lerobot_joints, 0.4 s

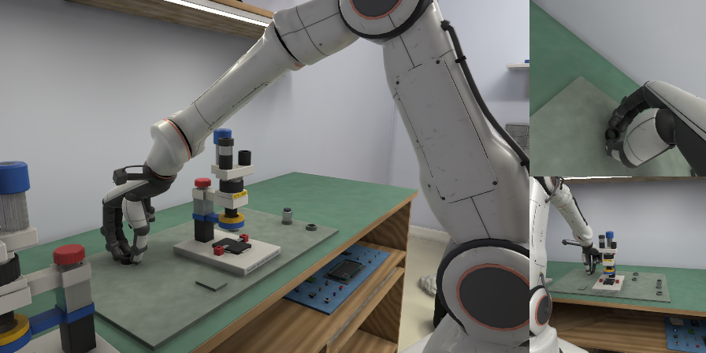R joints -23 19 105 -11 20 4, 662 270 31, 4 1 -100, 94 34 4, 25, tips 22 44 176, 34 90 178, 9 90 177, -14 57 93, -30 55 84. Torso joints 328. Base. Camera -117 462 359, 80 -56 -21, -57 -82 1
{"j1.pos": -22.9, "j2.pos": 18.6, "j3.pos": 105.0, "j4.pos": -11.4, "j5.pos": 19.7, "j6.pos": 3.5, "grip.pos": 18, "thumb_x.pos": 21.6, "thumb_y.pos": 43.5, "thumb_z.pos": 175.9, "index_x.pos": 34.1, "index_y.pos": 89.5, "index_z.pos": 178.3, "middle_x.pos": 8.6, "middle_y.pos": 90.0, "middle_z.pos": 177.4, "ring_x.pos": -14.3, "ring_y.pos": 57.2, "ring_z.pos": 93.1, "little_x.pos": -30.4, "little_y.pos": 55.4, "little_z.pos": 84.1, "t1.pos": 328.2, "forward.pos": 0.0, "left.pos": 0.0, "turn_left.pos": 0.0}

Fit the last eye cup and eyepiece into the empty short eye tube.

{"j1.pos": -22.9, "j2.pos": 18.1, "j3.pos": 104.7, "j4.pos": -11.4, "j5.pos": 20.7, "j6.pos": 3.0, "grip.pos": 4, "thumb_x.pos": 24.9, "thumb_y.pos": 77.1, "thumb_z.pos": 163.2, "index_x.pos": 30.7, "index_y.pos": 75.0, "index_z.pos": 171.9, "middle_x.pos": 7.8, "middle_y.pos": 74.8, "middle_z.pos": 170.5, "ring_x.pos": -14.4, "ring_y.pos": 57.2, "ring_z.pos": 88.6, "little_x.pos": -29.5, "little_y.pos": 56.6, "little_z.pos": 79.5, "t1.pos": 328.1, "forward.pos": -0.1, "left.pos": 0.0, "turn_left.pos": 0.0}
